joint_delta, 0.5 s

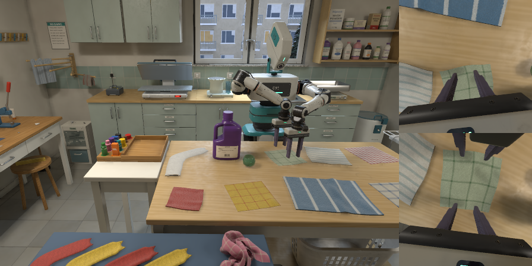R joints 113 9 -121 98 -69 62 -115, 418 -20 55, 0 0 -100, 20 -98 0, 50. L joints 91 0 -99 51 -84 84 61, 567 9 52, 0 0 -100, 20 -98 0, 51. Torso joints 376. Base. Camera 1808 -534 681, -93 0 -37, 0 100 0

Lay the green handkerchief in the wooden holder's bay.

R477491482496477474510500 L481500491499490480500500 B500500500
